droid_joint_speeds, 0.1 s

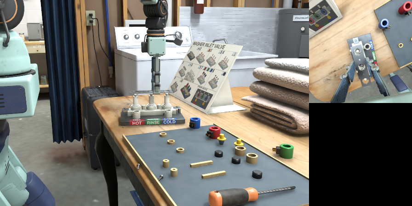R joints -25 45 12 90 -11 46 52, 493 301 883, 0 1 -100, -19 -98 -1, 38. Torso joints 374. Camera 160 -765 1112, 28 93 -25, 96 -29 0

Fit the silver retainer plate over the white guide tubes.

[-0.12, 0.03, -0.08, -0.02, -0.11, 0.01, 0.05, 0.76, 0.000]
